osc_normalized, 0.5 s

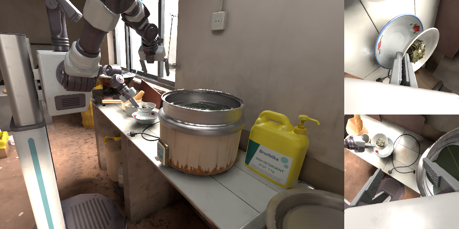R 434 -158 393, 45 40 -80, 67 -74 0, 104. L 492 177 104, 51 -34 -79, 66 -44 61, 4. Camera -51 -979 516, 55 76 -34, 82 -57 4

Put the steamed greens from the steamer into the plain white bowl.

[0.000, 0.000, 0.000, 0.000, 0.000, 0.000, -1.00, -0.026, -0.067, -0.385, 0.000, 0.000, 0.000, 1.00]
